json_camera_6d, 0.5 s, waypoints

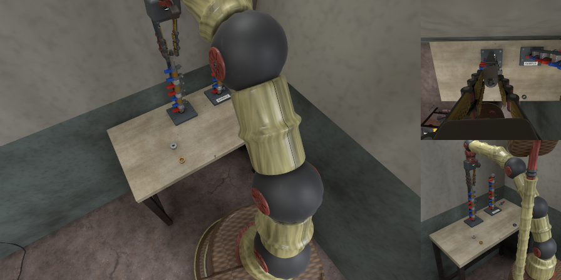R -138 -307 706, -2 53 85, 84 -46 30, 28. Base. Camera 1498, 0 -52 -85
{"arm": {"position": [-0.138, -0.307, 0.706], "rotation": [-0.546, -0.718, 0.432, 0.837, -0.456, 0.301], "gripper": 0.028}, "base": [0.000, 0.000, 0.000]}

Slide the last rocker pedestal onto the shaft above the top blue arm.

{"arm": {"position": [-0.139, -0.290, 0.735], "rotation": [-0.546, -0.716, 0.435, 0.838, -0.458, 0.298], "gripper": 0.039}, "base": [0.000, 0.000, 0.000]}
